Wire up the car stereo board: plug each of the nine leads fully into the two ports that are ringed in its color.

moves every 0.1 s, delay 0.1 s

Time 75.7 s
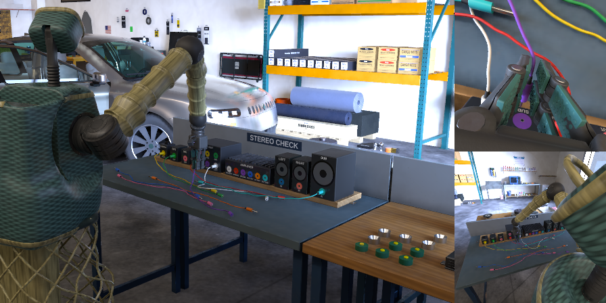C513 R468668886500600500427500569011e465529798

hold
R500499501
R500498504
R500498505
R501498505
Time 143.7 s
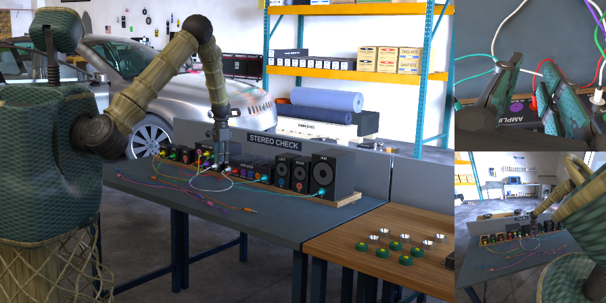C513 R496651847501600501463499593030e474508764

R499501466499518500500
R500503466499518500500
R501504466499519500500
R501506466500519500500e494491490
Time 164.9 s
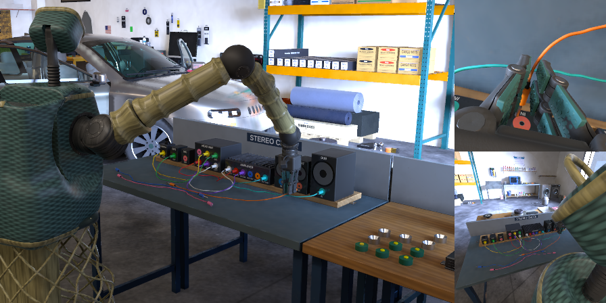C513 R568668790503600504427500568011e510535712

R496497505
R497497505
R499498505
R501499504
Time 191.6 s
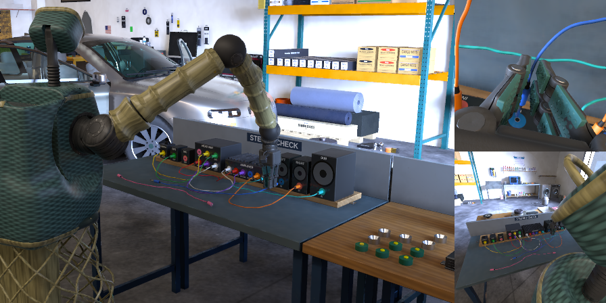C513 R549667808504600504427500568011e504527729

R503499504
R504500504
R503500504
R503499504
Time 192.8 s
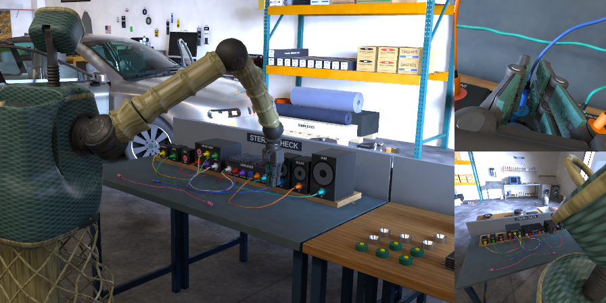C513 R553667812504600504427500568011e506530732

R506500506502500498500
R507500507
R506500507502500498500
R505500506
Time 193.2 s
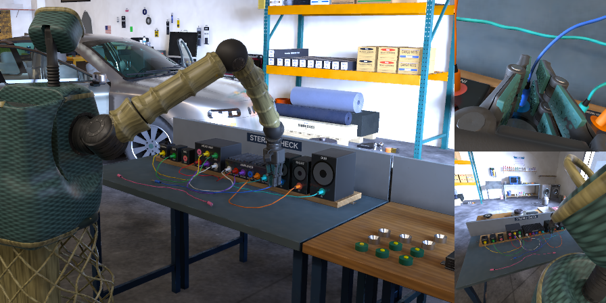C513 R554667814505600505427500568011e506531733

R505500506
R506500507
R508500509
R509500510
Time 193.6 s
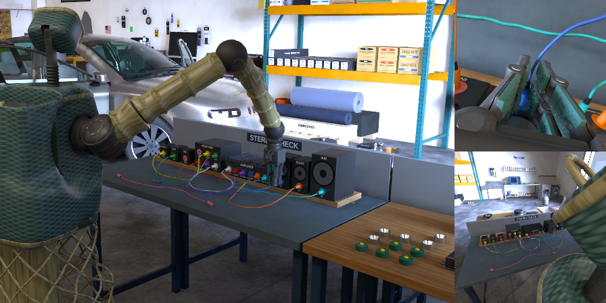C513 R555667814504600504427500568011e506532733

R511500512
R513501513
R501502502500500500500
hold
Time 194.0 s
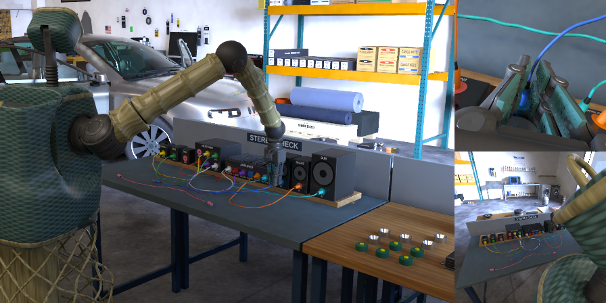C513 R555666814503600503427500568011e507533734

hold
R501502503
R502502502
hold
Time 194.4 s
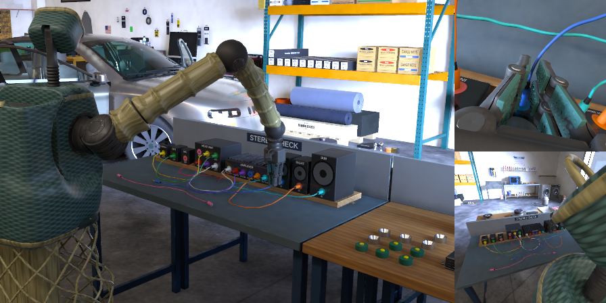C513 R555667814503600503427500568011e506531734

R501502501
R500502500
R499502499
hold
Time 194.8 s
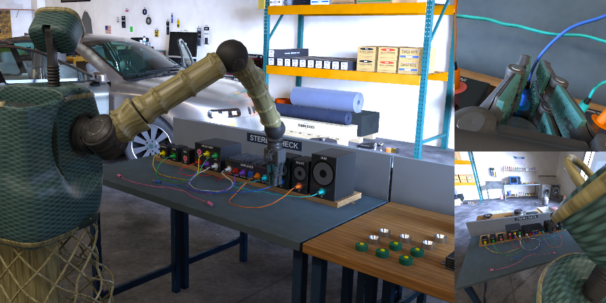C513 R555667814503600504427500568011e506531734

hold
R500499500
hold
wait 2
R499499500500500500500
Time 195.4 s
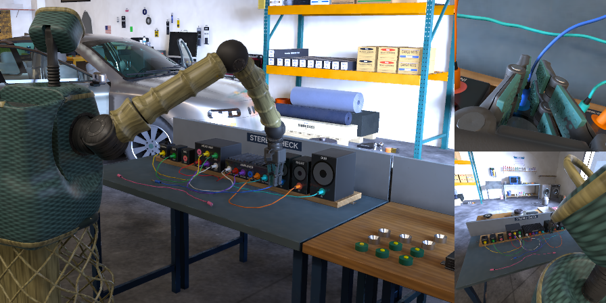C513 R555667814503600504426500568011e506531733

hold
hold
hold
R499499500500500500519
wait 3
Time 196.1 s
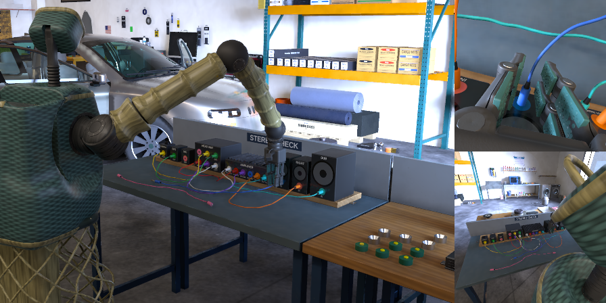C513 R555666814503600504426500568031e506531733

hold
R496497498
R491494496500500499500
R481487497500496499500
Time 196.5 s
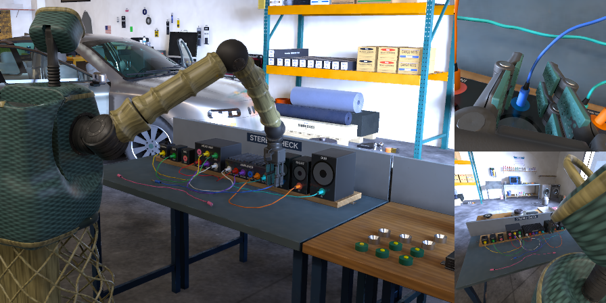C513 R554666814503600504426500568030e506531733

R470482500500491500500
R459483506500487500500
R452488511499483500500e489486499
R449493515499481501500
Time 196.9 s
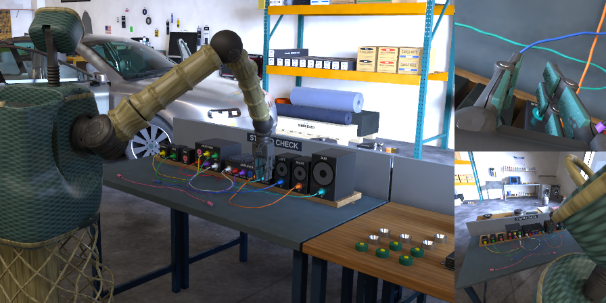C513 R539659815503600505417500555030e501523731

R449496518499481501500
R448498519499481501500
R448499520499481501500e493495515
R449499520500481501500e494497515
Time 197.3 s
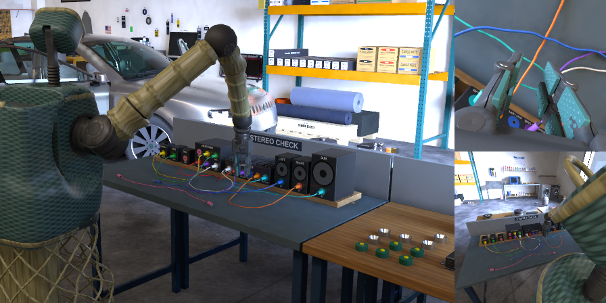C513 R517658822502600503404501529030e496518735

R450500520500482501500e493497517
R449500520499481501500e492498520
R449500520499481501500e491498521
R449500520500481500500e490498522
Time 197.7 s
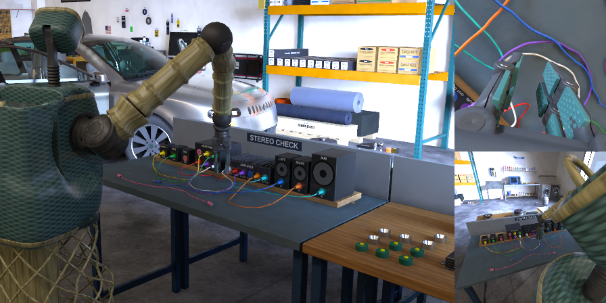C513 R495658831500600502400500501030e492516743

R449500520500481500500e489499523
R450499520500482501500e489500525
R450500520500482501500e488500526
R450501520500481500500e487502527
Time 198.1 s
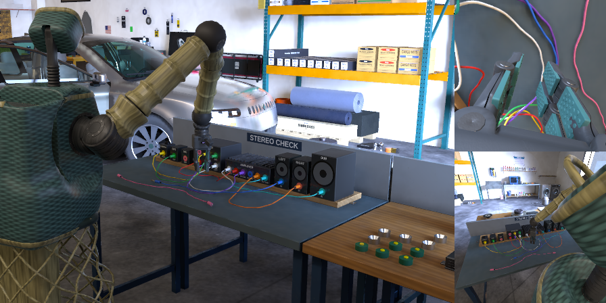C513 R472658840500600502404500472030e486515754

R449502520499481500500e487504528
R449504520499481501500
R450508520500481501500
R452513519500482500500
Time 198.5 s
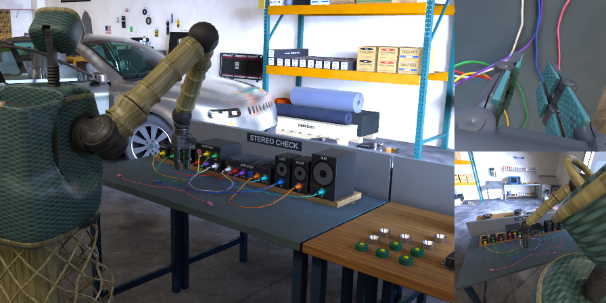C513 R450660849500600501416500446030e480516767

R455517518500482500500e484513536
R462522515500484500500e489517533
R472523511500487501500
R482518507500491501500
